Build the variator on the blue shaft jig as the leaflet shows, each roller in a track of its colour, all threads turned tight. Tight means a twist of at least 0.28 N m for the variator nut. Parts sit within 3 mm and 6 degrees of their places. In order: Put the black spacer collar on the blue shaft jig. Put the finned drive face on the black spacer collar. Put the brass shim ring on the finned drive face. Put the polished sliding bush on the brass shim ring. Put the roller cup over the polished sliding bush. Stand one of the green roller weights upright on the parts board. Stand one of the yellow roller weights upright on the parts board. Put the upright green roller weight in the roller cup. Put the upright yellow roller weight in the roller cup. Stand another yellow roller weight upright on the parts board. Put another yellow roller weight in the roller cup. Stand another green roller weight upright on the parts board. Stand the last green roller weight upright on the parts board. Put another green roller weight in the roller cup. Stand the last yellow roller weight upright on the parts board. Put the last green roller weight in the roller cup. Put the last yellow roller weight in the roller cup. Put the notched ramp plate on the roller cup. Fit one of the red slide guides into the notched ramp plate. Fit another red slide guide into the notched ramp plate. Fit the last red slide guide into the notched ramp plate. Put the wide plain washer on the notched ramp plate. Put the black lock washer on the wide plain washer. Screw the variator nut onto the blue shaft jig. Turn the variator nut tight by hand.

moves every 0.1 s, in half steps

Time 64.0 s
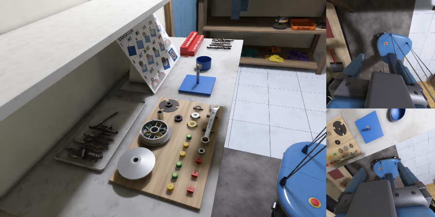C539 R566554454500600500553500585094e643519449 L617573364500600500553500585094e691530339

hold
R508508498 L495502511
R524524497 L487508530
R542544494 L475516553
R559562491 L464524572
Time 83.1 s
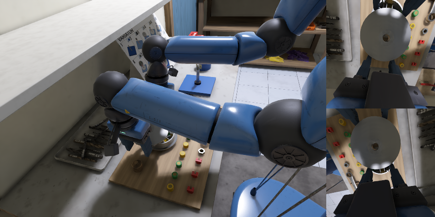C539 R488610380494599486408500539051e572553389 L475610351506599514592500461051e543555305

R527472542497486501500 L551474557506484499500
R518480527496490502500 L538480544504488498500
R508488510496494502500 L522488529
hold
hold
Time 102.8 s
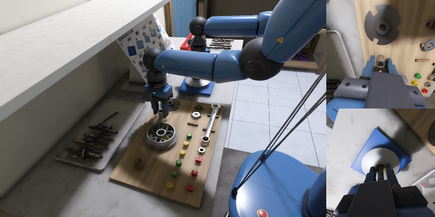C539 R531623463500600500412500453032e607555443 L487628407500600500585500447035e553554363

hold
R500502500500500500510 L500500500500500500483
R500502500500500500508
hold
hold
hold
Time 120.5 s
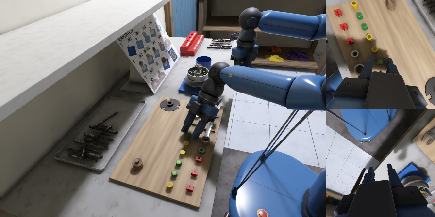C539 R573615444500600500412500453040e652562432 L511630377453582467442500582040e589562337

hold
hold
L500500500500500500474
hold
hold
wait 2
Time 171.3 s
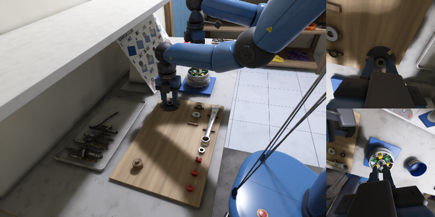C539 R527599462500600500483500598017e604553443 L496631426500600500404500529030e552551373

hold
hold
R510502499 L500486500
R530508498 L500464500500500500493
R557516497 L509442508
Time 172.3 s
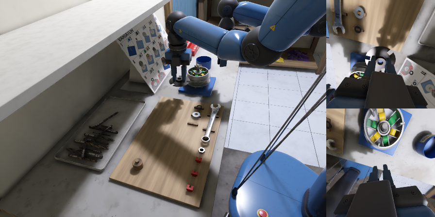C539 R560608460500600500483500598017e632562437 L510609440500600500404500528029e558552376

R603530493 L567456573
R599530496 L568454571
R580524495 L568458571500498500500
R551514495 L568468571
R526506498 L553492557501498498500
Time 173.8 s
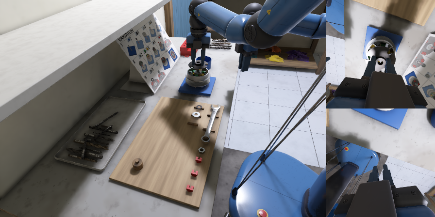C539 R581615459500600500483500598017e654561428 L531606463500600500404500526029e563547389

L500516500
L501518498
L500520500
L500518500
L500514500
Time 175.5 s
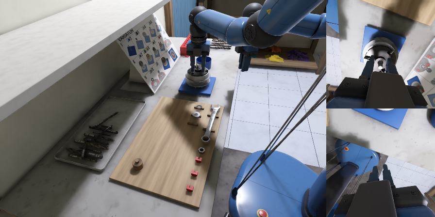C539 R581615459500600500483500598017e654561428 L531613463500600500404500527036e563546390

L500468500
L497460479
L493470442
L489490411498502499500
L488508399
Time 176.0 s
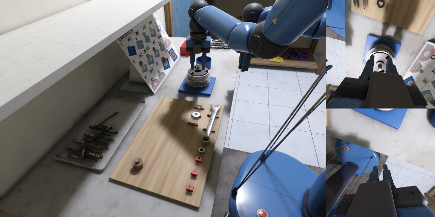C539 R581615459500600500483500598017e654561428 L529606452500600500404500527036e565552380

L487518393500502500500
L486520390500502500500
L487520393499504502500
L487522393
L487522393498502499500
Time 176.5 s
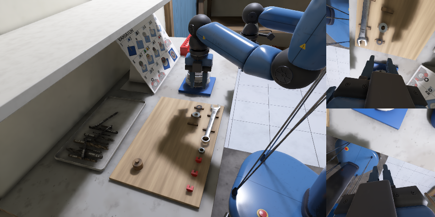C539 R581615459500600500483500598017e654561428 L526612422500600501405500530036e573560358

L487520393498502499500
L486520395
L486520395499504502500
L487520393
L488520394498502499500
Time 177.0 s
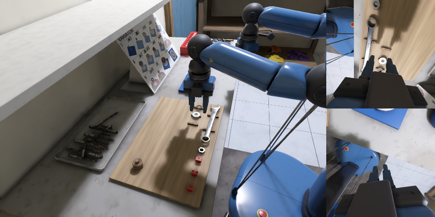C539 R581615459500600500483500598017e654561428 L522617393500600501405500532036e584562342

L486520395498502499500
L486520395499504502500
L486520395499504502500
L486520395
L487516407497502501500
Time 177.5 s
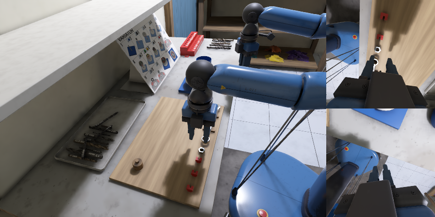C539 R581615459500600500483500598017e654561428 L519623364500600501406500535036e595561339

L490512428
L493508452
L495506471
L496504485500502500500
hold
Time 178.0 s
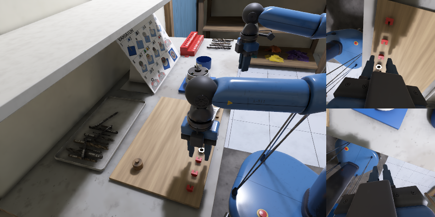C539 R581615459500600500483500598017e654561428 L517625351500600500407500536036e596561341

hold
L500498500
hold
L500506500
L500518500
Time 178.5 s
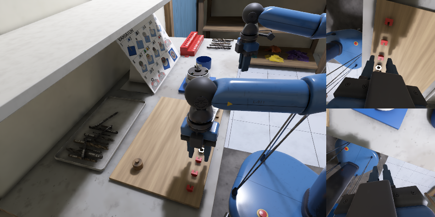C539 R581615459500600500483500598017e654561428 L517626351500600500407500536036e596561341

L500524500
L500524500
L500516500
L500506500
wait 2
L500500500500500500475
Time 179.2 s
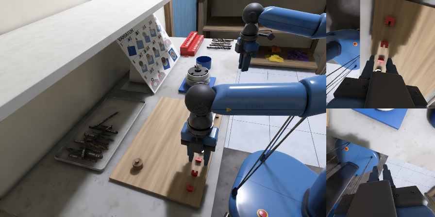C539 R581615459500600500483500598017e654561428 L517630351500600500407500536036e596561341

hold
hold
hold
hold
hold
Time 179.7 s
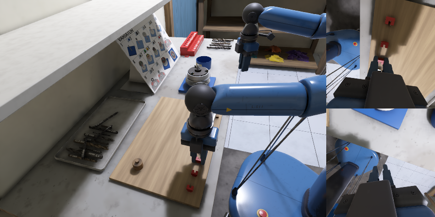C539 R581615459500600500483500598017e654561428 L517630351500600500407500536017e595561341

L501488503500500500493
L502468508500502500500
L506462530500512500500
L515470568500528500500
L521478595500538500500
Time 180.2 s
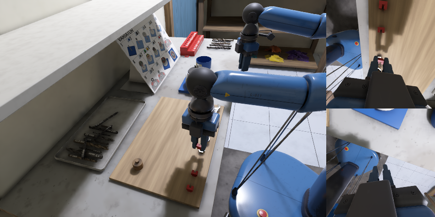C539 R581615459500600500483500598017e654561428 L519623362500600499413500549017e596561340

L523480604500540500500
L523480604501542498500
L520480604503542499500
L522482605501542498500
L522480605501542498500
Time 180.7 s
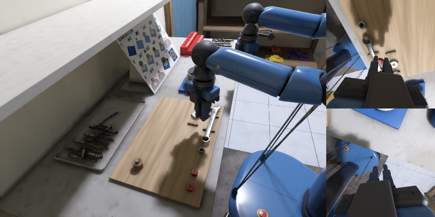C539 R581615459500600500483500598017e654561428 L525618390500600499439501579017e588562339

L523480604501540498500
L523480604503540499500
L522480605503542499500
L522480605500542500500
L520482604500540500500
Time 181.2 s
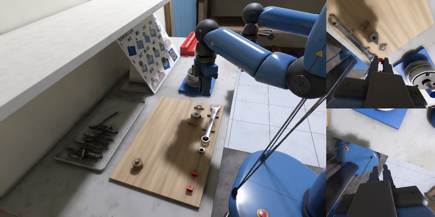C539 R581615459500600500483500598017e654561428 L531613419499600499473501596017e577562352

L520482604501540498500
L522480605501542498500
L523478604500542500500
L521480603502540501500
L521480603503540499500
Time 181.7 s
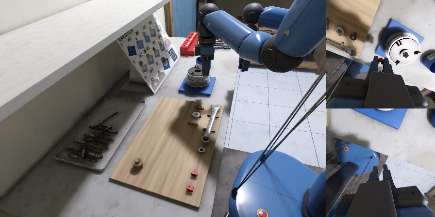C539 R581615459500600500483500598017e654561428 L537608448499600499512501599017e570556373

L519490587501538498500
L514508562500534500500
L508516534500522500500
L503508514503510499500
hold
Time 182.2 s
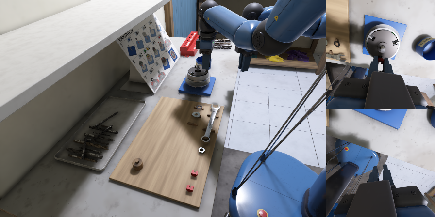C539 R581615459500600500483500598017e654561428 L539609460500600500533500594017e568550385

L499500497500500500500
hold
hold
L497502501
L497506501500502500500
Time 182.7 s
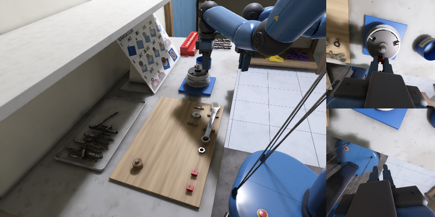C539 R581615459500600500483500598017e654561428 L539609460500600500534500594017e568550385

L497508501
L500506500
L501506498
L505508496
L505508496
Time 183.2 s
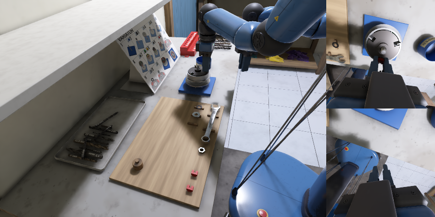C539 R581615459500600500483500598017e654561428 L539611459500600500534500594017e568550385

L501506498
L502504501
hold
L500500500
L499500497
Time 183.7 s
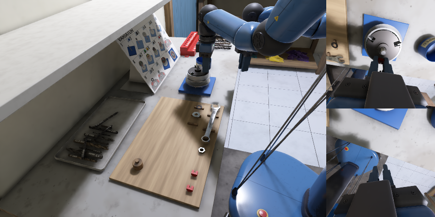C539 R581615459500600500483500598017e654561428 L539612459500600500534500594017e568550385

L501502498
hold
L502502501
L501504503
hold
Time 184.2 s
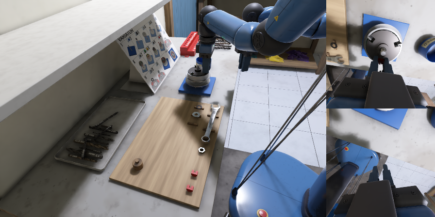C539 R581615459500600500483500598017e654561428 L539613460500600500534500594017e568550385

hold
L500500500
hold
L500500500500500500512
hold
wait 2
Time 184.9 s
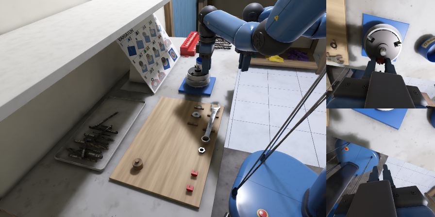C539 R581615459500600500483500598017e654561428 L539613460500600500534500594029e568550385

L500496500
L500476500
L499460494500502500500
L491464463500514500500
L484480427500526500500
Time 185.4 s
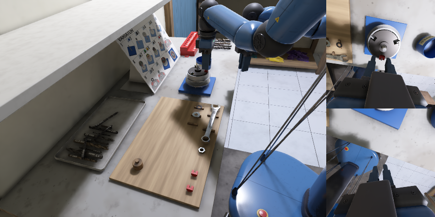C539 R581615459500600500483500598017e654561428 L539607457500600500538500592029e568552382

L479498405500534500500
L476512395500540500500
L477518394500540500500
L476518395500540500500
L476520395497540501500
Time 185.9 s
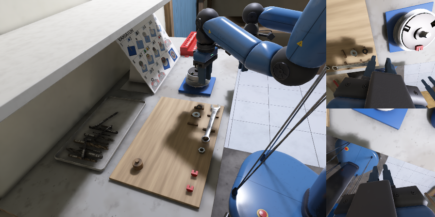C539 R581615459500600500483500598017e654561428 L532609429500600501568499573029e573560360

L476520395497540501500
L476518395500540500500
L476518395500540500500
L477518394499540502500
L476518395497540501500
